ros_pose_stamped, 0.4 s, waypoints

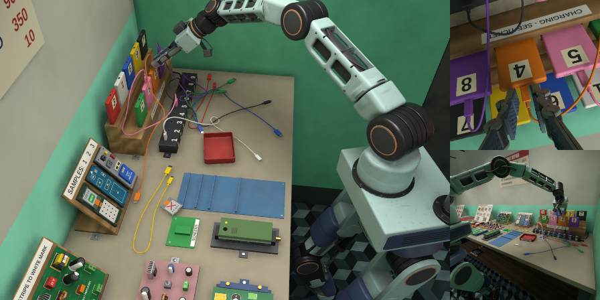R 541 -655 192, 71 -21 -67, 29 96 1, 21. Base. Camera 547 647 1044, -13 -69 -71, -98 18 0
pose: {position: {x: 0.5405, y: -0.6554, z: 0.1924}, orientation: {x: 0.134, y: 0.904, z: -0.055, w: 0.402}}
gripper: {position: 0.0214}
base: {forward: 0.0000, left: 0.0000, turn_left: 0.000}

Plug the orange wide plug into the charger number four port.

pose: {position: {x: 0.5041, y: -0.5986, z: 0.2230}, orientation: {x: -0.015, y: 0.947, z: -0.085, w: 0.310}}
gripper: {position: 0.0264}
base: {forward: -0.0001, left: -0.0001, turn_left: 0.000}
